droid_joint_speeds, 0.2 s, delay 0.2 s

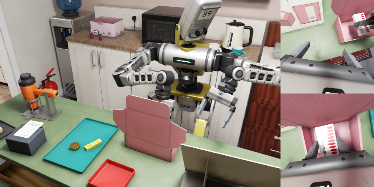R joints 82 8 -69 85 -122 101 68, 519 13 109, 38 0 -92, 1 -100 1, 57. L joints 94 71 -77 126 -97 72 31, 441 221 156, 51 -25 -82, -45 -89 0, 110. Torso joints 316. Base. Camera 1337 323 770, -78 -37 -50, -42 91 -2

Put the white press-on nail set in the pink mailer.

[0.02, -0.13, 0.00, -0.16, -0.01, -0.04, 0.04, 0.57, 0.00, 0.00, 0.00, 0.00, 0.00, 0.00, 0.00, 0.00, 0.000, 0.000, 0.000, 0.00]
